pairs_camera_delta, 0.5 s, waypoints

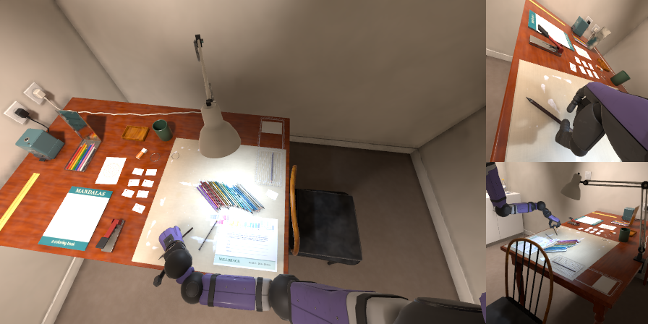R -279 329 744, 0 47 88, -71 -63 33, 3, tips 18 32 104, 19 63 105, 7 36 86, -8 32 78, -18 32 70. Base. Camera 841, 0 -46 -89

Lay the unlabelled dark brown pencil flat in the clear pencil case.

position x=+3 y=+14 z=+32 rotation rx=+0.5 ry=+0.0 rz=+0.0 grip=+6 thumb thumb_x=+0 thumb_y=-4 thumb_z=+0 index index_x=-1 index_y=+4 index_z=+0 middle middle_x=+0 middle_y=+0 middle_z=-1 ring ring_x=+0 ring_y=+0 ring_z=+0 little little_x=+0 little_y=+0 little_z=+0 | base forward=+0 left=+0 turn_left=+0.0
